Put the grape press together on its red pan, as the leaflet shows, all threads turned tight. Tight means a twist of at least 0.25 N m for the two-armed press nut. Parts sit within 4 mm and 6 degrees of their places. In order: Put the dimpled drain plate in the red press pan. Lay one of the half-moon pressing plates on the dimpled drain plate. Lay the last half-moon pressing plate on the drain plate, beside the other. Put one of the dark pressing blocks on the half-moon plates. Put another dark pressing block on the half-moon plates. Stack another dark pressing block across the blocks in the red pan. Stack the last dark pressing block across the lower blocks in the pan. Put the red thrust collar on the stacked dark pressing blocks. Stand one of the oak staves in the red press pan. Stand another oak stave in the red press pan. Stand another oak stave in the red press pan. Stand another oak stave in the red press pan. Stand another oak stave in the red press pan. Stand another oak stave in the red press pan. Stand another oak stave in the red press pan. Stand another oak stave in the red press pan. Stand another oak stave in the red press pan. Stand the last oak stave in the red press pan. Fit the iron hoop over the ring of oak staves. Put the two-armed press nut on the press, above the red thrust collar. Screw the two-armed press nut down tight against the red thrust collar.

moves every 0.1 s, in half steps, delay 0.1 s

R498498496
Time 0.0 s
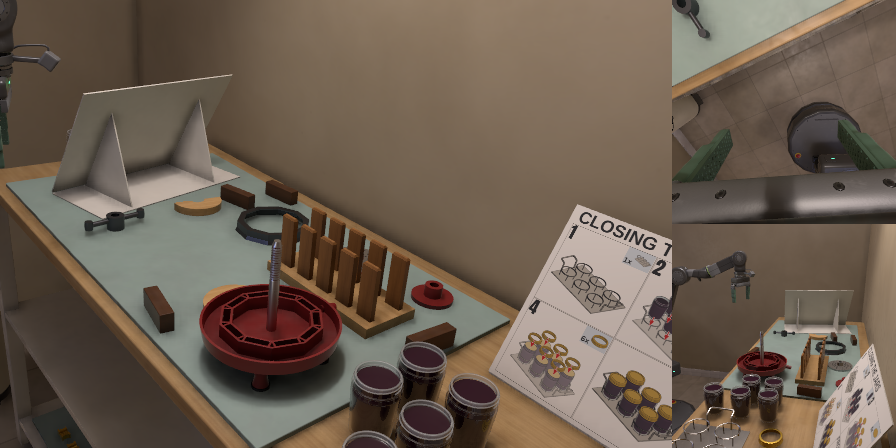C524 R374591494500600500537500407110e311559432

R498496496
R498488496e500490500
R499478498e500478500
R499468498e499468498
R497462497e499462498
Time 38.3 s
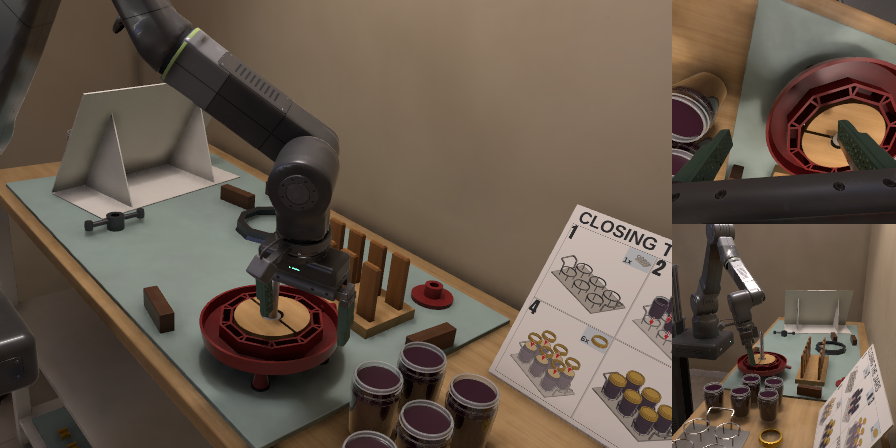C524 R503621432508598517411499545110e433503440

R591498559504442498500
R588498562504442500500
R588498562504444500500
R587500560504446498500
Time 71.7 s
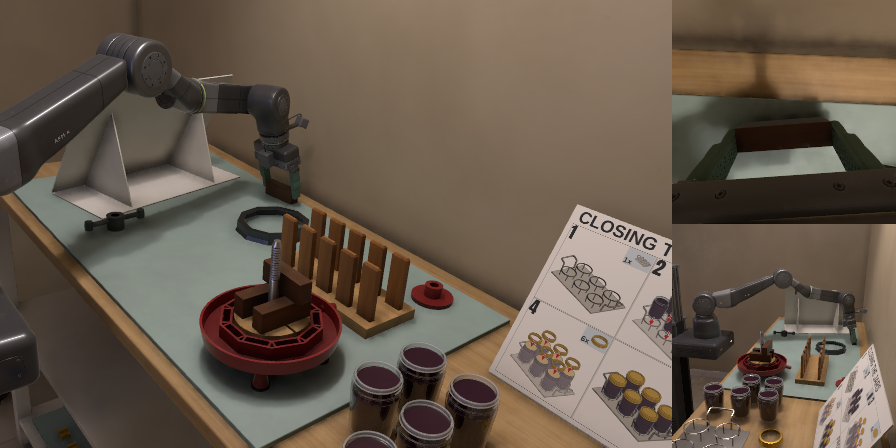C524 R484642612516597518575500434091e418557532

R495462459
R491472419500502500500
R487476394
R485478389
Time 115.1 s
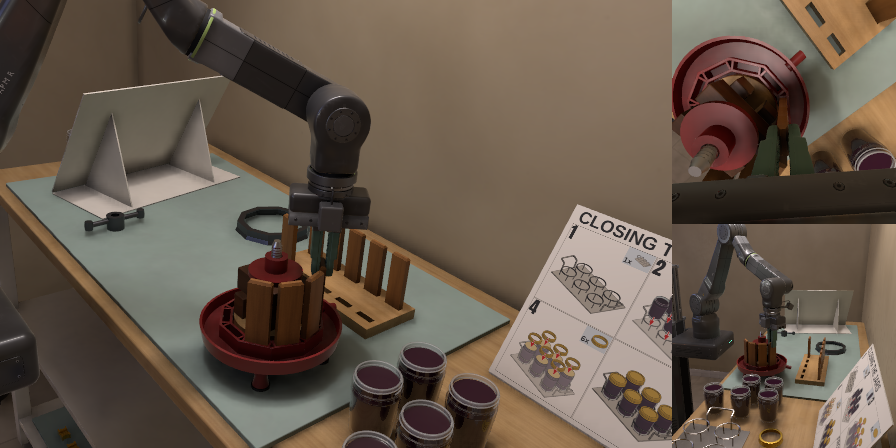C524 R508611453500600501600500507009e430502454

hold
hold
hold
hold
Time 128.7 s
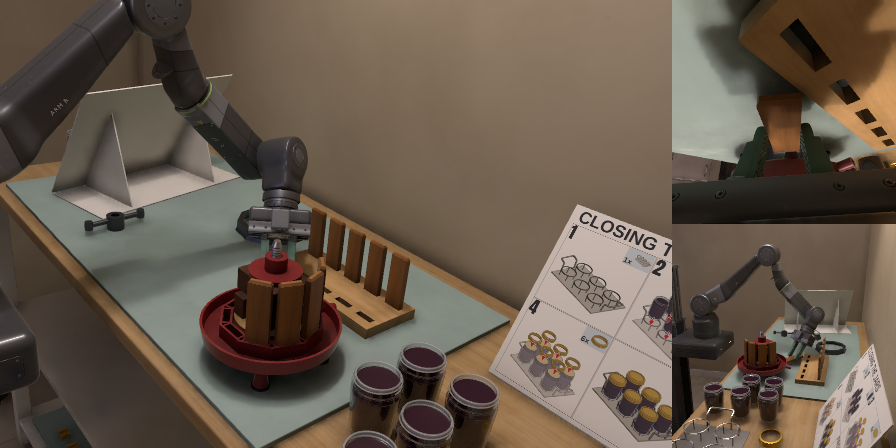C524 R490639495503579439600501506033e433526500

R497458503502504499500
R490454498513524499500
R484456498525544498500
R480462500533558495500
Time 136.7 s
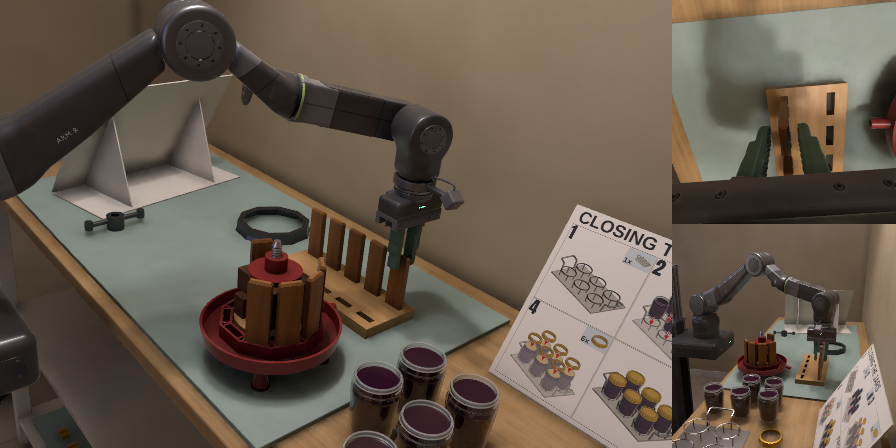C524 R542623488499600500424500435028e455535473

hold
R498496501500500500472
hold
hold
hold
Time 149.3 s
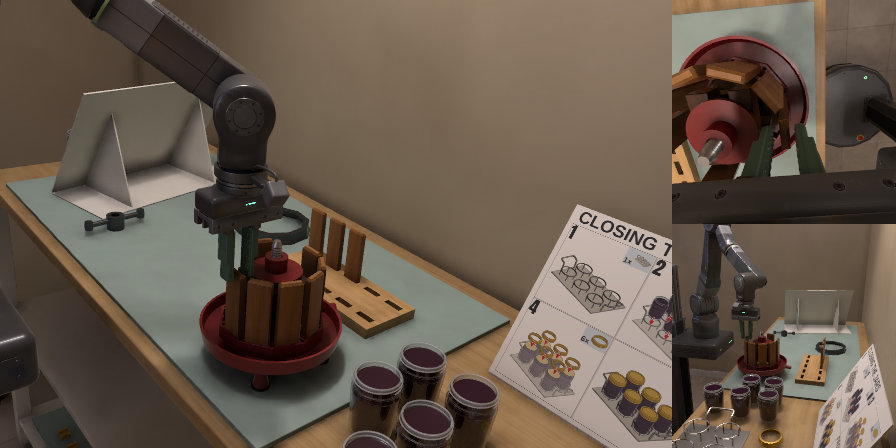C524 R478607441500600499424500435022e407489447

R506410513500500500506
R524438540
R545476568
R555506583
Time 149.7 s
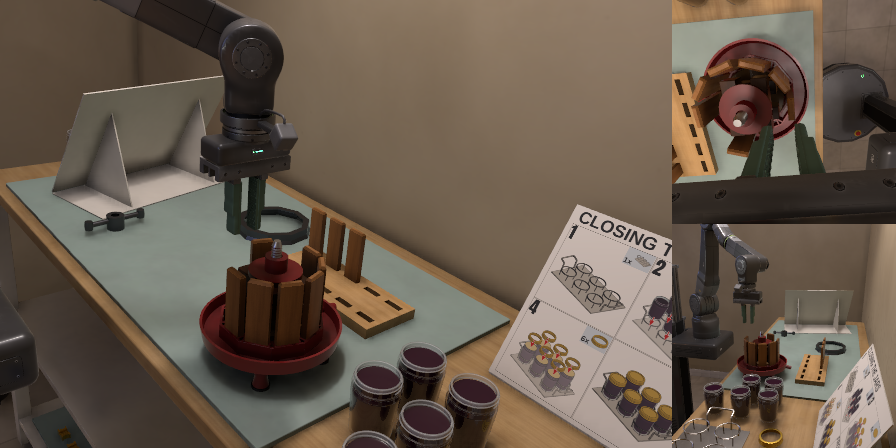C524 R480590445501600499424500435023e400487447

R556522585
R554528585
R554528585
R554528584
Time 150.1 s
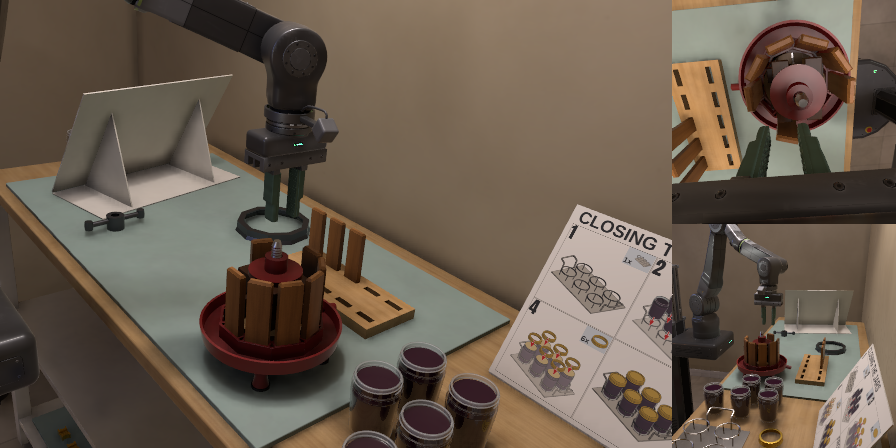C524 R493594463500600499424499435028e411492455

R553528582
R554526584
R554526584
R554526584
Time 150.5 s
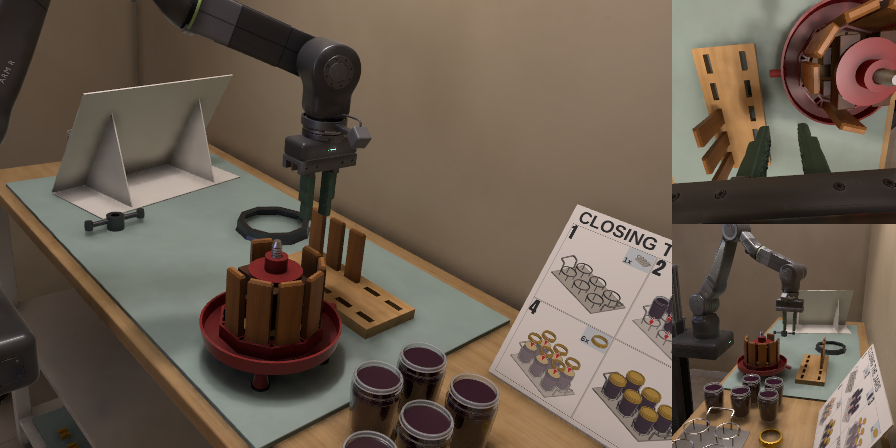C524 R505600481500600499424499435028e424500465

R553528582
R553530582502500499500
R551534578
R540552561
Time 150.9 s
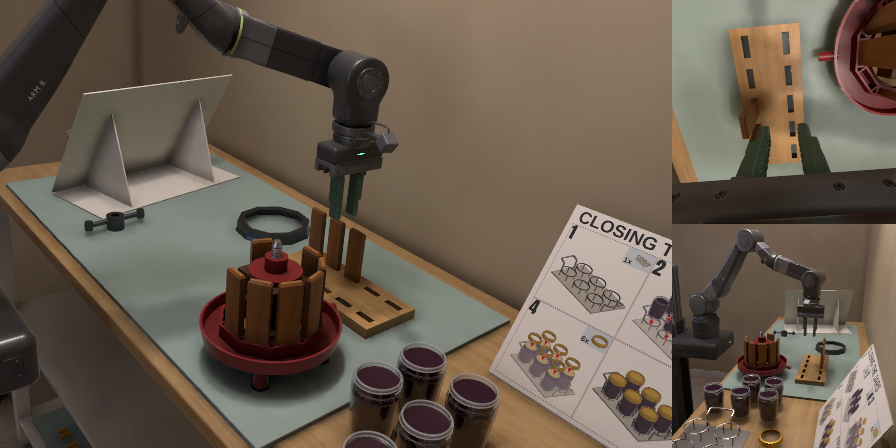C524 R516606496500600499424499435028e435512476

R525568542
R511562521
R502544506
R497522499
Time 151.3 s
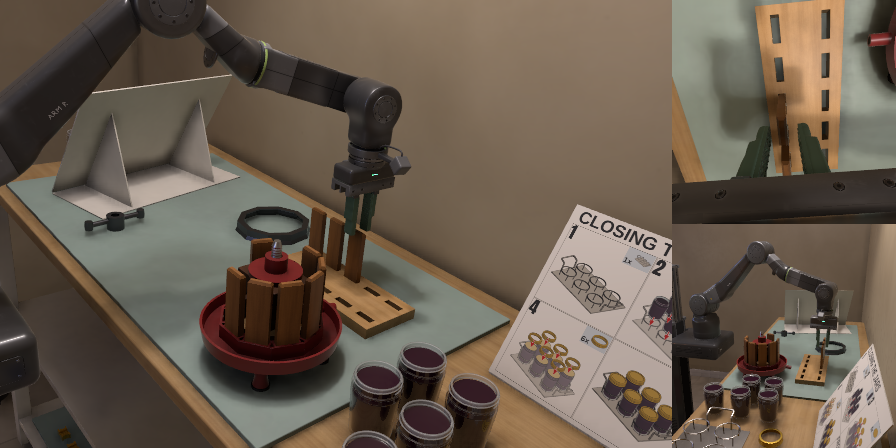C524 R524618508499600499424499435028e443524483

hold
R497498499
hold
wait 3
R499498498
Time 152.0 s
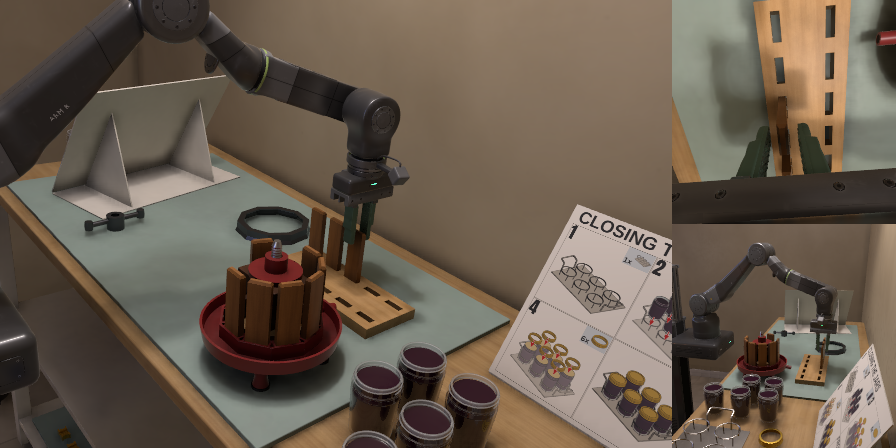C524 R524622508500600500424500435028e444525483

hold
hold
hold
R497498499500500500472
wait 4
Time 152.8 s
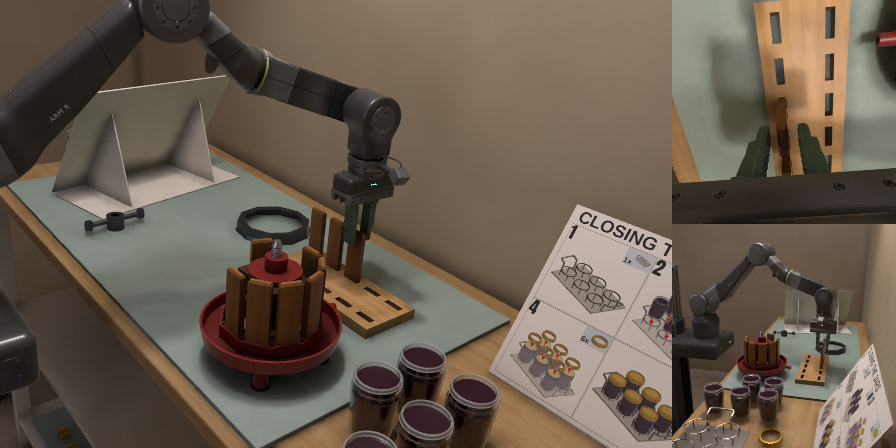C524 R524622508500600500424500435028e444525483

hold
hold
hold
R497494499
R497486499
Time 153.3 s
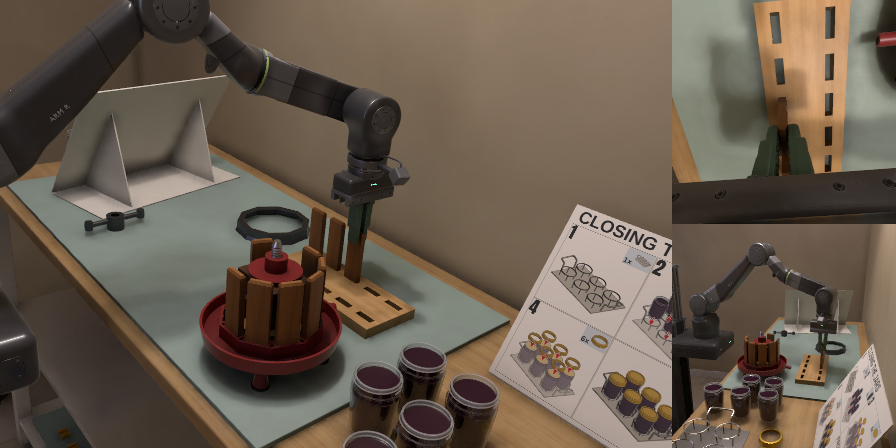C524 R524622508500600500424500435009e444525483

R498474501
R498464501
R497452499
R497442499
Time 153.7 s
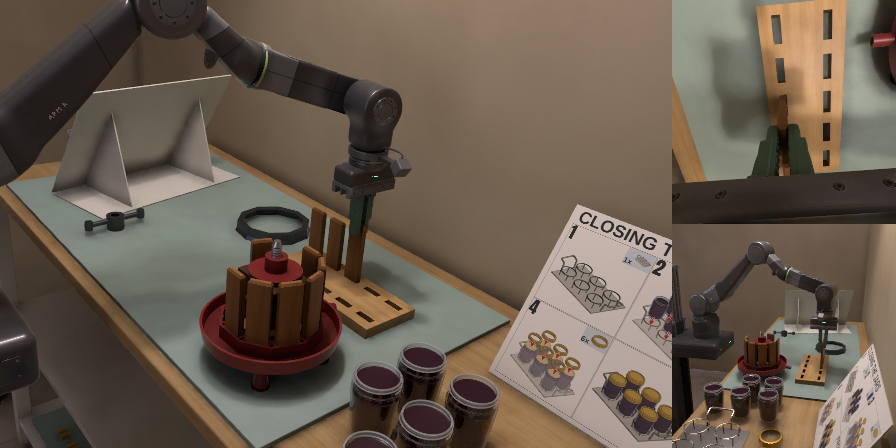C524 R524619508500600500424500435009e443523482

R489428494500504500500
R477418486500508500500
R455424472500512500500
R433442455500516500500
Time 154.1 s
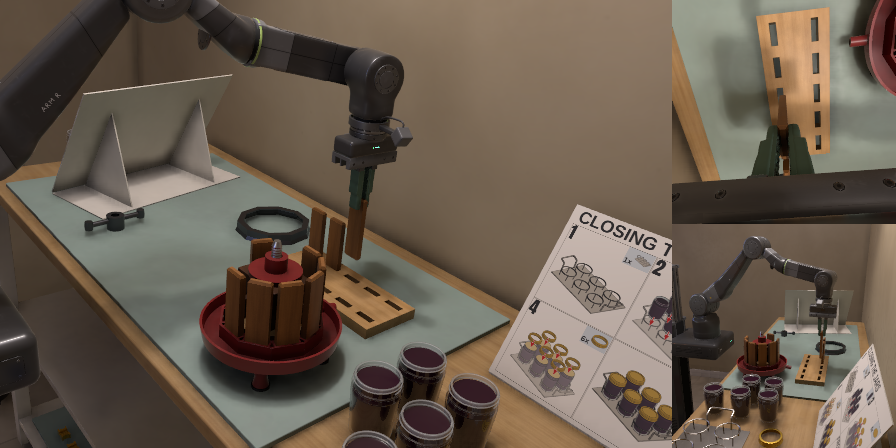C524 R522603507500600500422500437009e438516480

R415464445500520500500
R409482441500522500500
R409494441500522500500
R409498441500524500500
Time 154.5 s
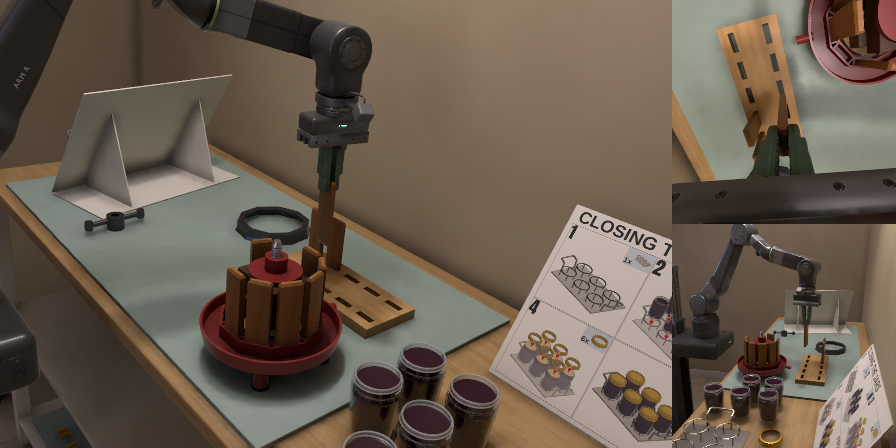C524 R508595498501600500415501447009e423502471

R408498439498524501500
R408498439499524503500
R411500436501524502500
R417500429500524500500
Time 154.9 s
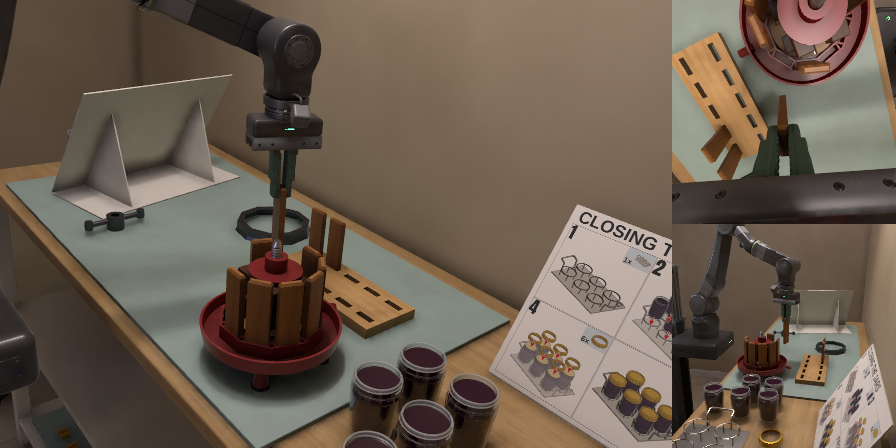C524 R487595484500600500407500464009e408492462

R431502421500522500500
R450504410498522501500
R478512403498520501500
R505520406500518500500
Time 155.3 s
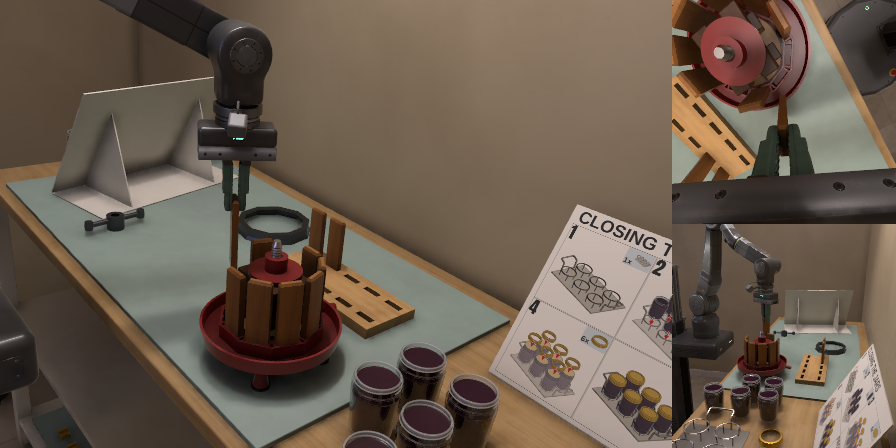C524 R472595467500600500402500481009e396486453

R516530426500514500500
R511536456498508501500
R504528483498504501500
R500512496
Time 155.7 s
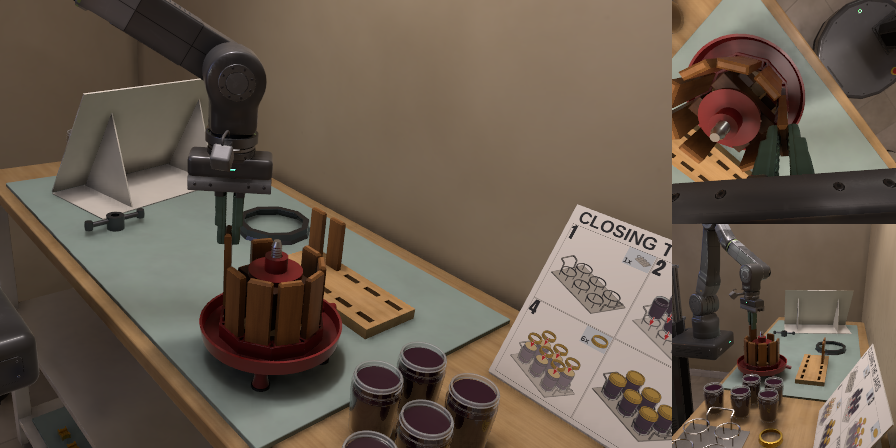C524 R473601452500600501400500491009e400487450

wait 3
R498500501
hold
R498500501
R499502503
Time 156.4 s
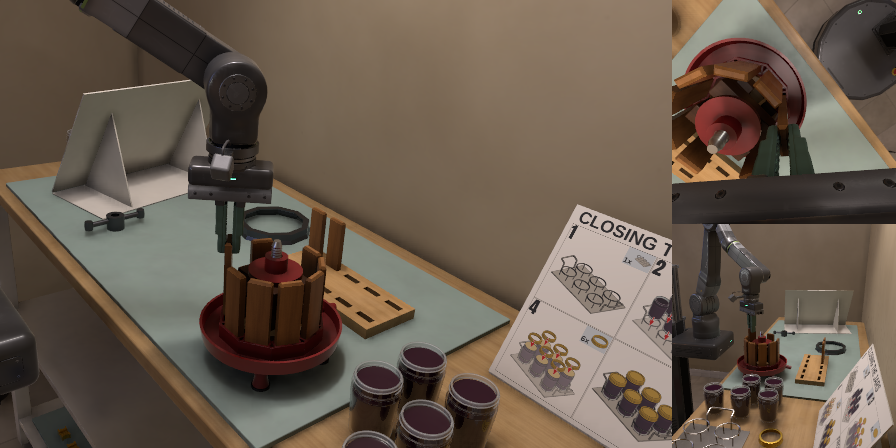C524 R474603450500600500400500492009e401487450

R499508503498498501500
R498514501
R499520498499500498500
R499524498
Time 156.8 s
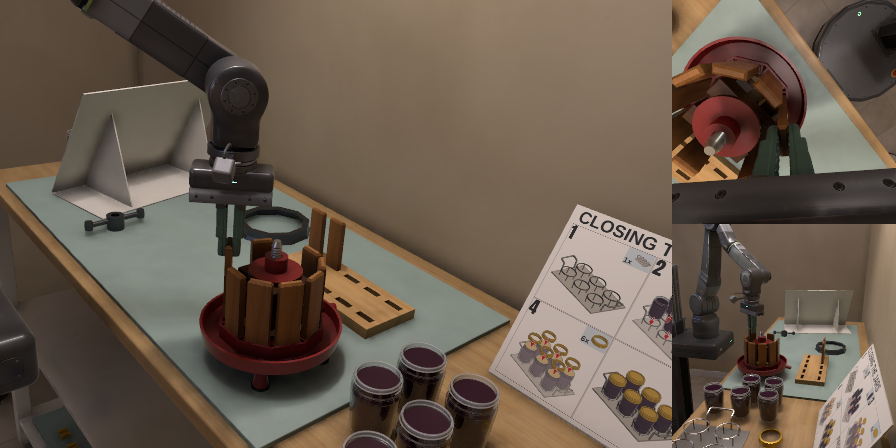C524 R474605451499600499400499491009e403488450

R498526501
R498524501500500500513
R498514501
hold
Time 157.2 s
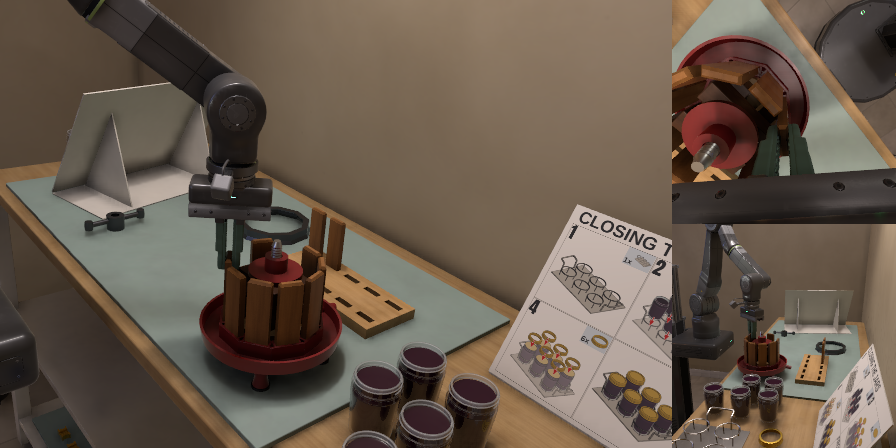C524 R474611451500600499400500492009e406489451

hold
hold
hold
hold
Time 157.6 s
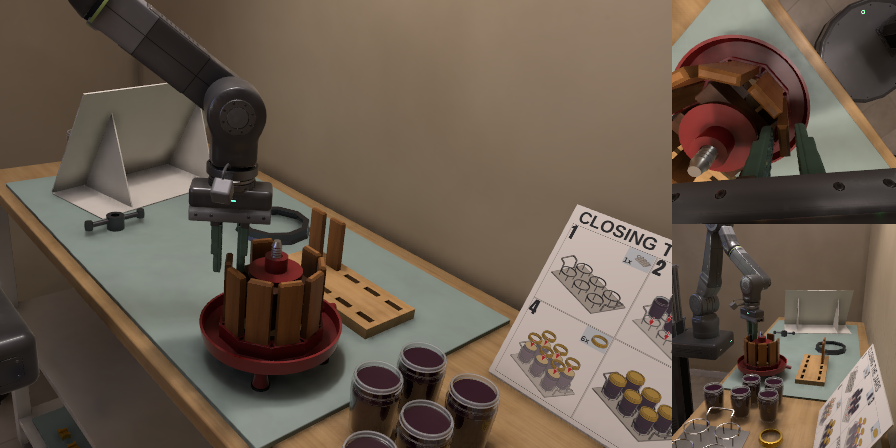C524 R474611451500600499400500492022e407489451

hold
hold
R497490499
R498478501
R504458509500496500500
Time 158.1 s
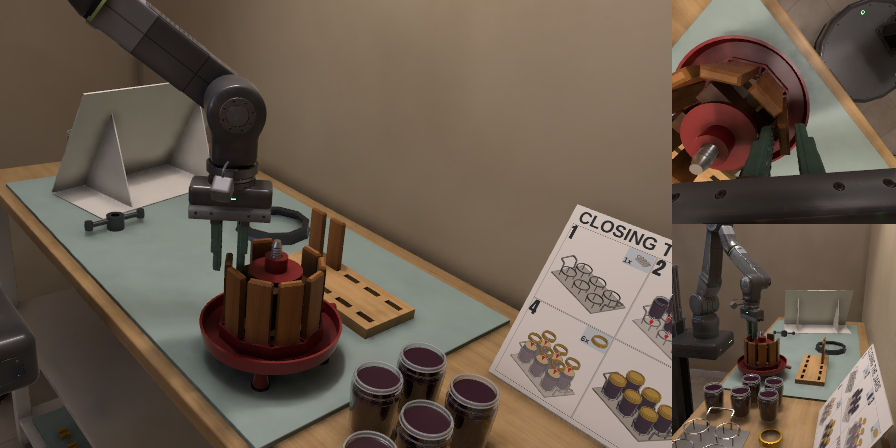C524 R474610451500600499400500492022e406489451

R512442523500492500506
R528448549500486500500
R543464575500482500500
R553488593500478500500
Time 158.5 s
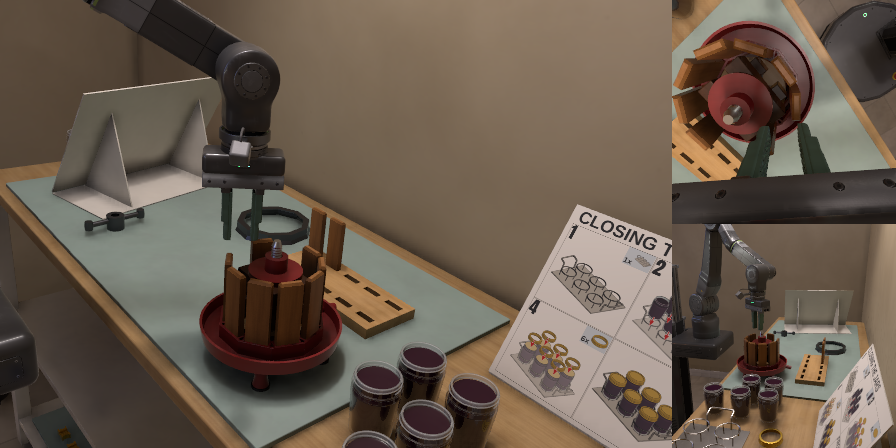C524 R479600458500600499401500484028e402488452

R555506596500476500500
R555516596501474502500
R554518594502474499500
R554518594502474499500
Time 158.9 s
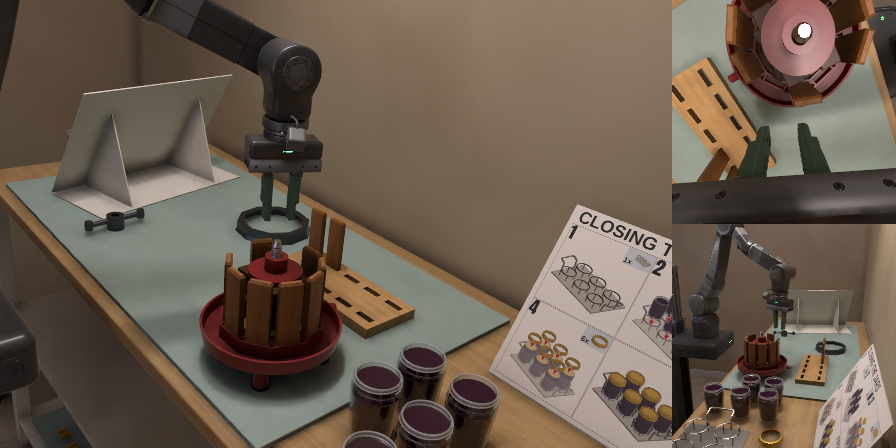C524 R491601479499600499406499466028e412493461

R553518593502474499500
R554518594502474499500
R554518594502476499500
R554518594502476499500
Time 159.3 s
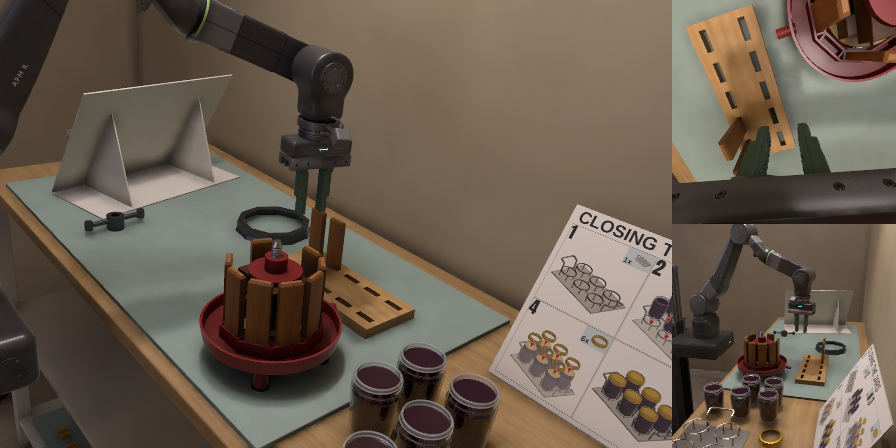C524 R503605499499600499414499449028e424502472

R552524591502478499500
R543544573500482500500
R530564555500486500500
R516564528502492499500
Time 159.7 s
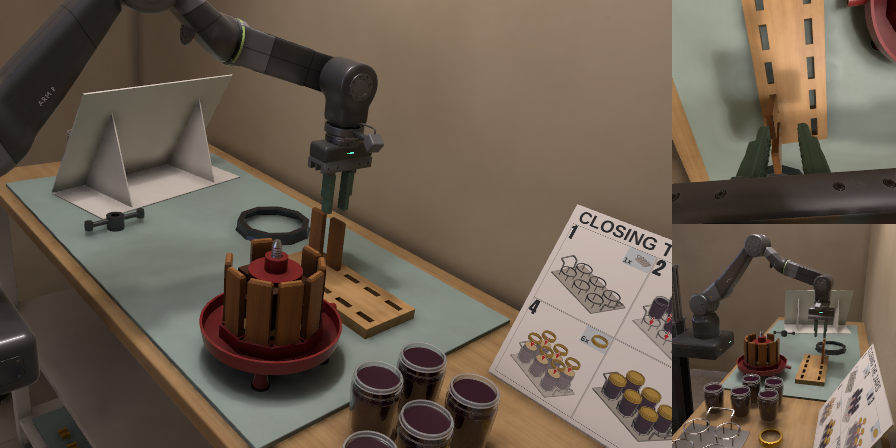C524 R514613516499600499423499437028e434516484

R504550509
R497526499
hold
hold
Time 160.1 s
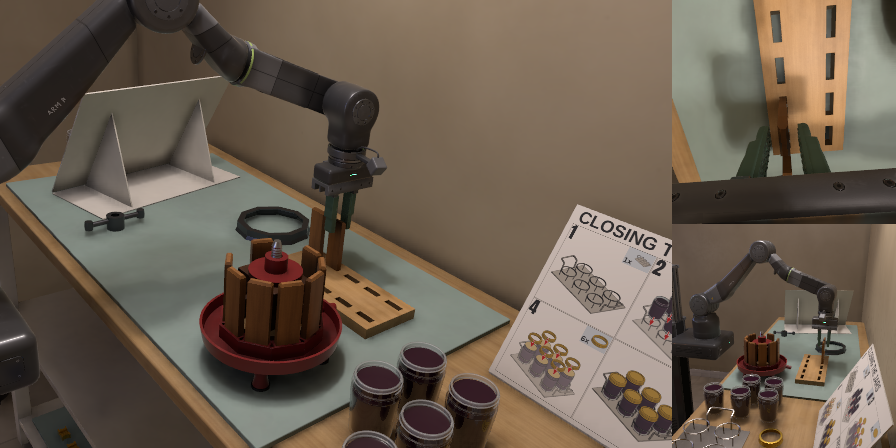C524 R515622519499600500424499435028e439522488

R497498499499500498472
hold
hold
hold
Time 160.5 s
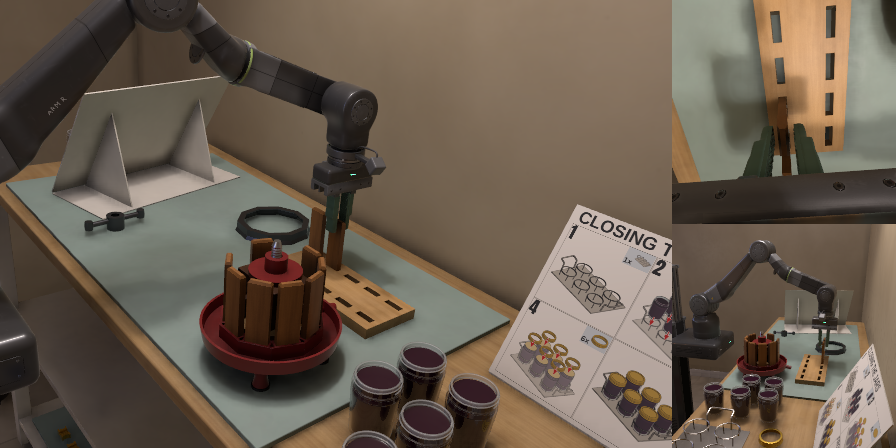C524 R515622519500600499424500435010e438522488

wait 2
R499496498
R499490498
R497480499
R498468501
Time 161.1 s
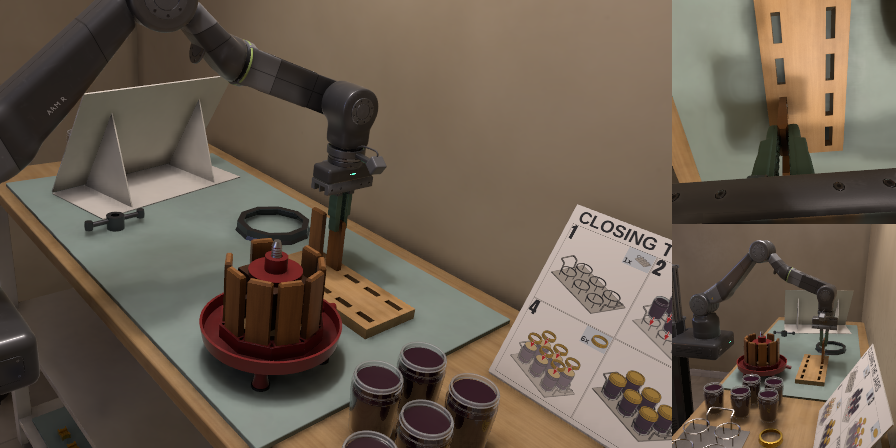C524 R516622519500600499424500435009e438522488

R498458501
R497446499
R491442495500496500500
R466454471500478500500
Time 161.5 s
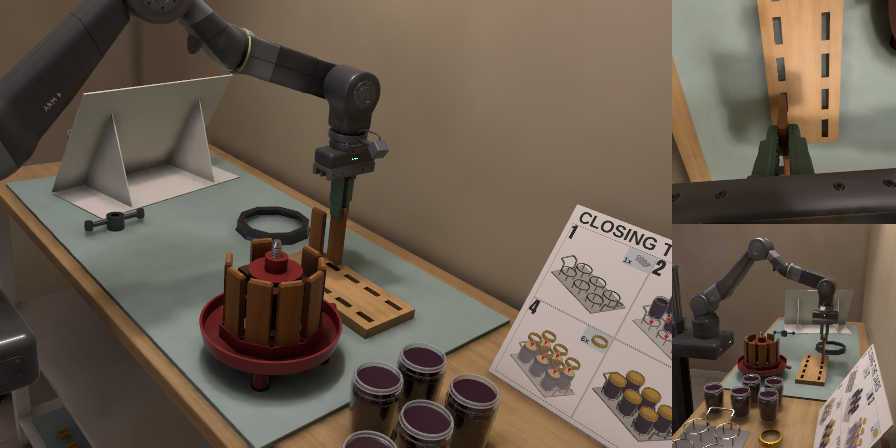C524 R516615519500600500424500435009e436519486

R438476446500456500500
R420484432500440500500
R418484431500432500500
R418484431498428501500
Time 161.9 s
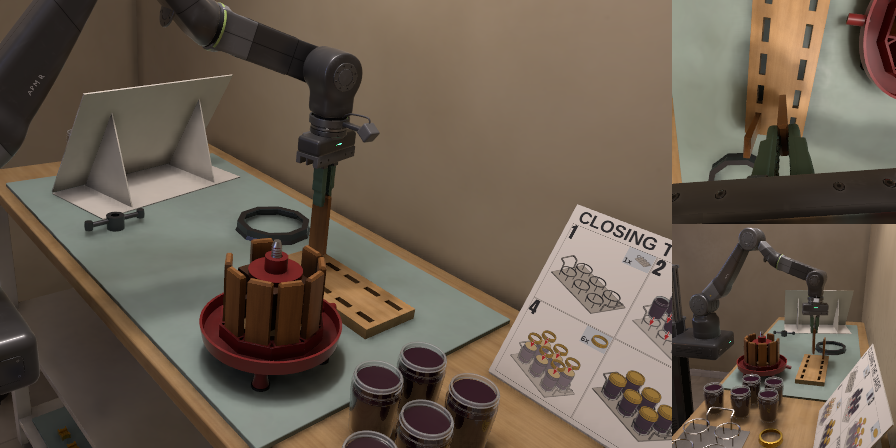C524 R504607510501600500446500416009e427507479

R418486431498424501500
R418486431499422503500
R420484432501422502500
R420484432500420500500
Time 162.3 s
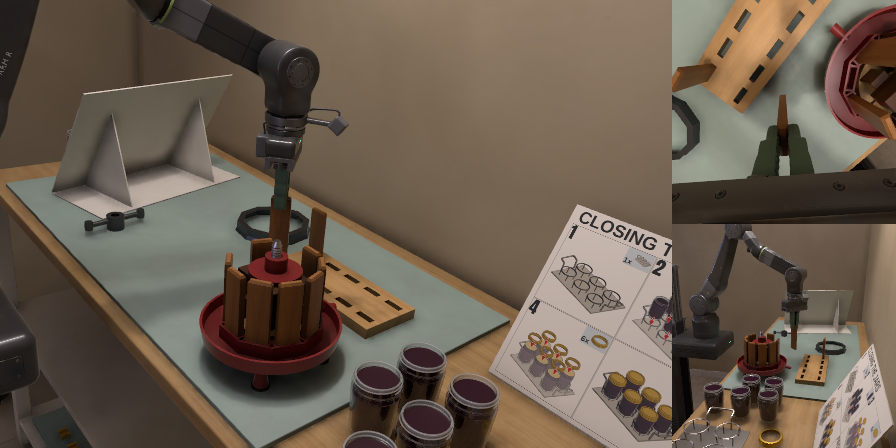C524 R489604497501600500491500400009e413495469

R421486429500420500500
R433490420498424501500
R451494412498428501500
R490502411500434500500
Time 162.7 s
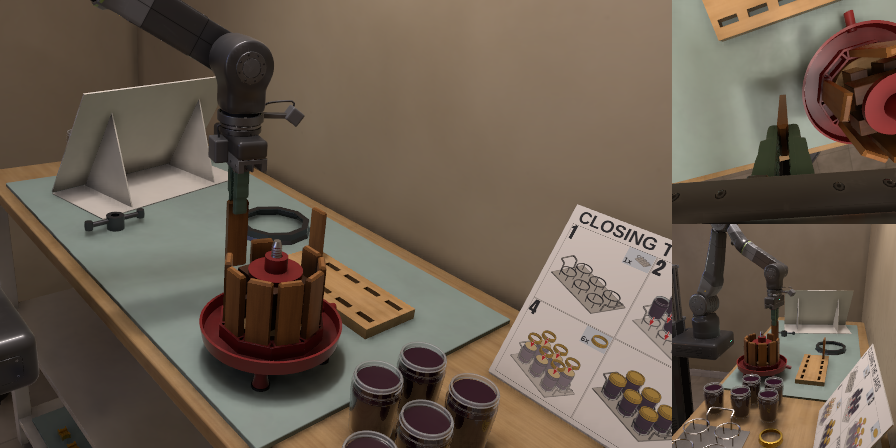C524 R471601480500600500554500416009e399488459

R524508420500442500500
R540512441498460501500
R535510465498478501500
R520504485
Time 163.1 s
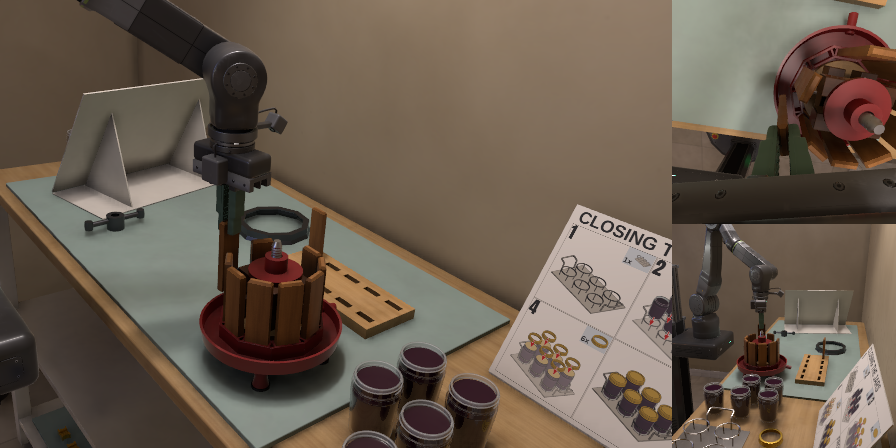C524 R473603463500600501583501444009e400487453

R507500495499498498500
hold
hold
hold
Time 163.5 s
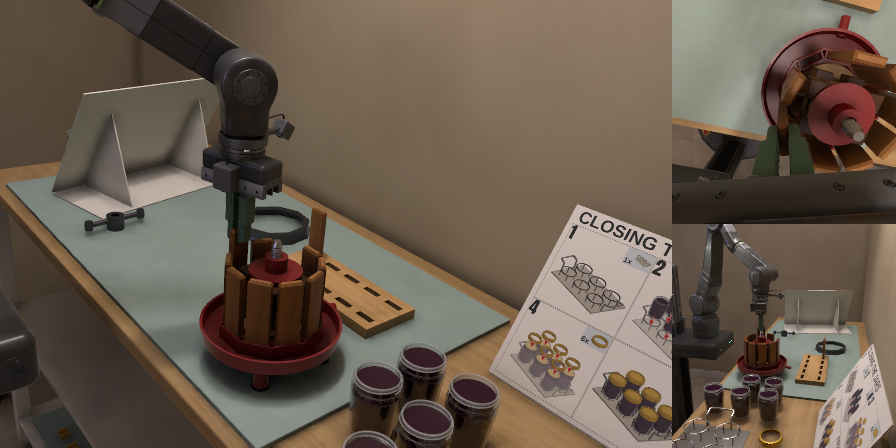C524 R476604461500600500585500448009e403488453

hold
R496500502
hold
hold
R498498501
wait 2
R502500499500498500500
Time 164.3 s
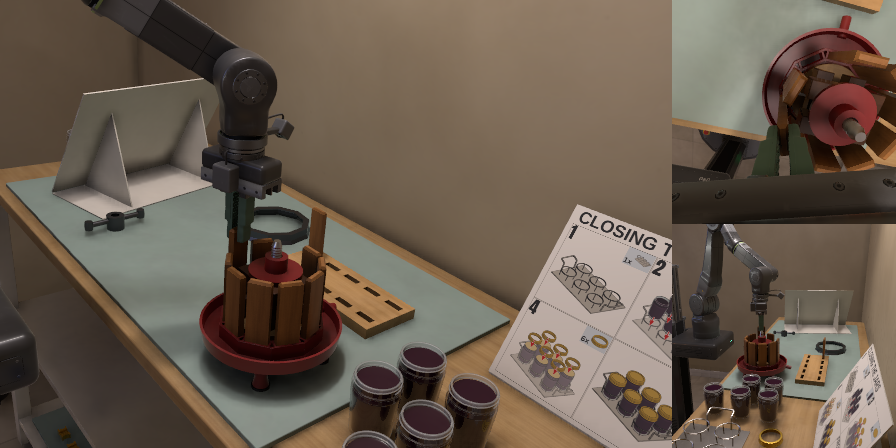C524 R476604461500600500585500448009e403488454

R503504497
R501510497
R497514499
R498518501
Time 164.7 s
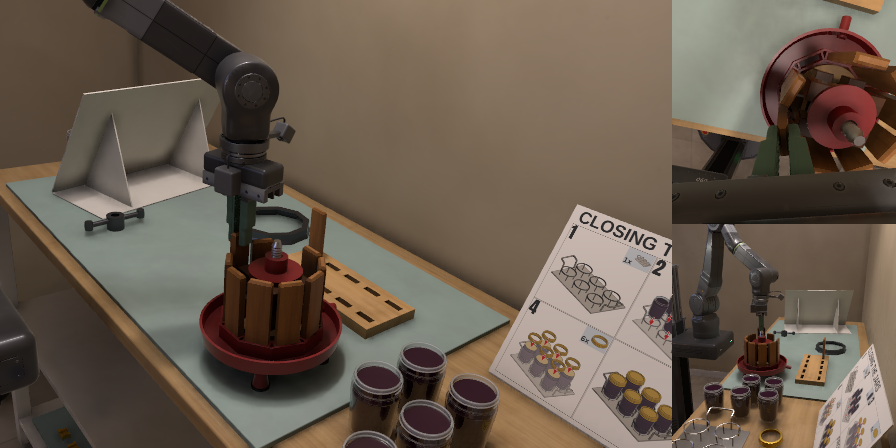C524 R477605461500600500586500448009e404489454

R498522501
R498524501
R498524501500500500513
R498514501
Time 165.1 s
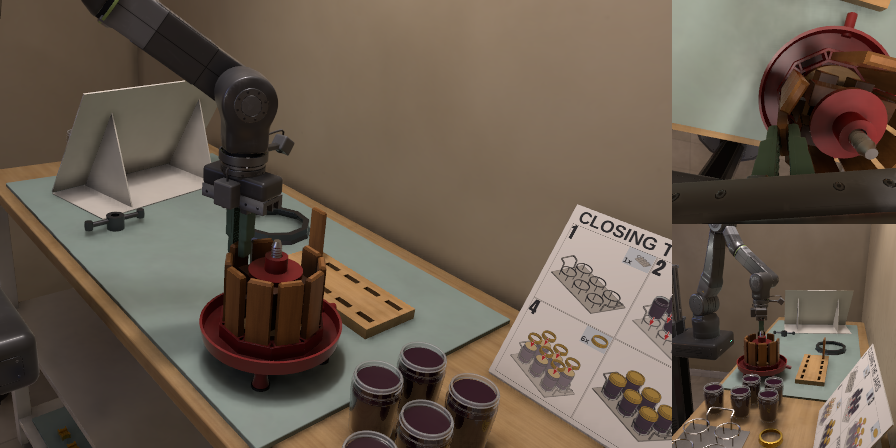C524 R476610461500600500586500448009e407490455

hold
hold
hold
hold
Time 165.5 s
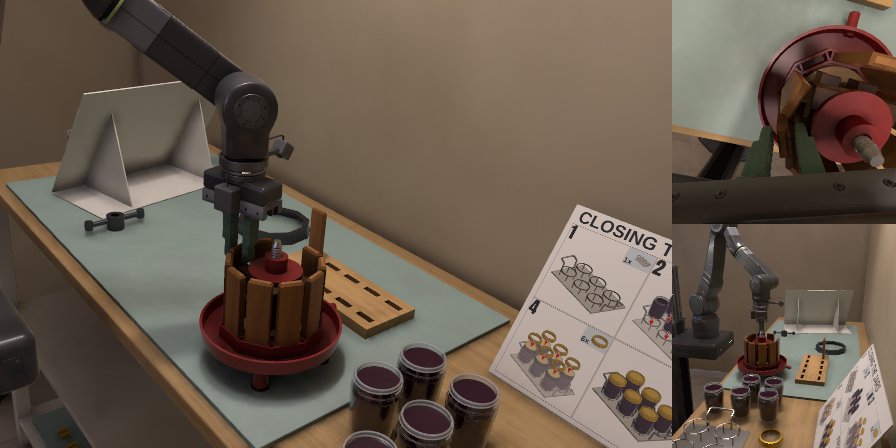C524 R476612461500600500586500448022e408490455

hold
hold
hold
hold
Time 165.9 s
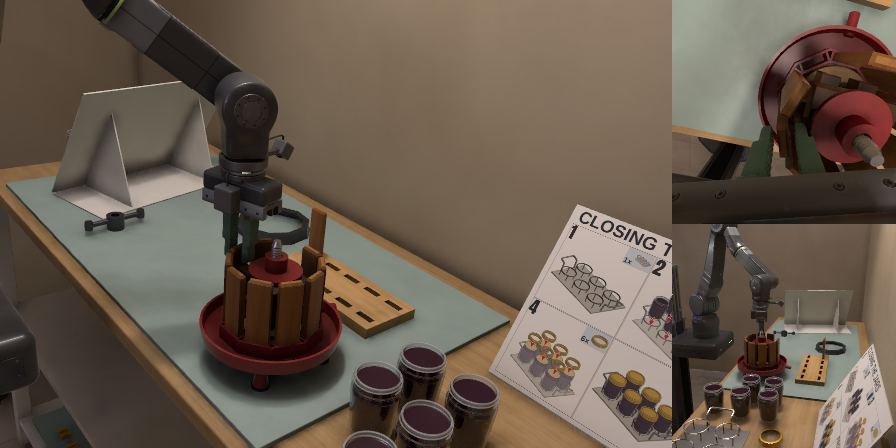C524 R476612461500600500586500448022e408490455

hold
R497490499
R498478501
R501460506500494500500
R506448519500486500506
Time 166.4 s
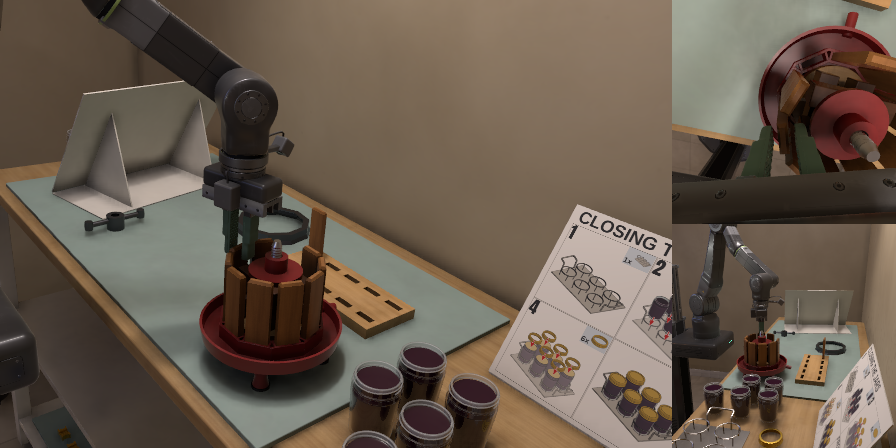C524 R477609461500600500586500448022e407490455

R518452547499474498500
R530468574500464500500
R536492589500456500500
R538512593500452500500
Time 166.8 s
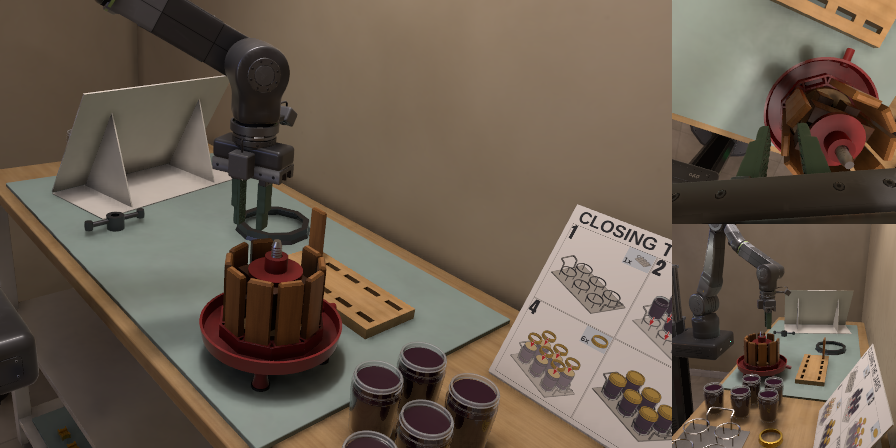C524 R480600470500600500593500464028e405490457

R538522593502450499500
R537526591502450499500
R537526591502448499500
R537526591500448500500
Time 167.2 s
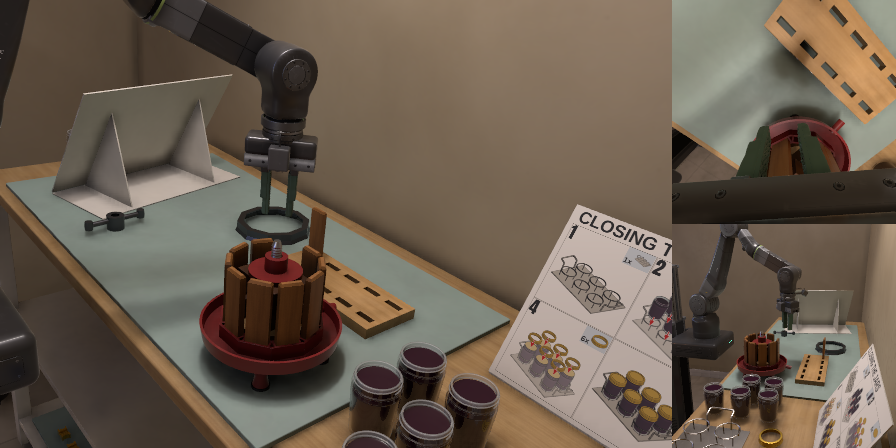C524 R489604490500600500600500501028e414496467

R537526591500448500500
R536526589502450499500
R536524589502452499500
R536526589502456499500
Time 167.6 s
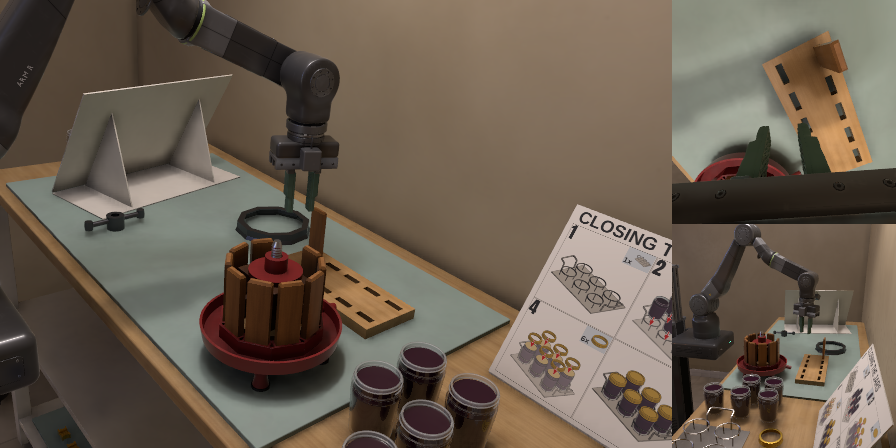C524 R498610510499600500592501539028e424505479

R534532583502462499500
R528536571502470499500
R516538541501484497500
R505536511
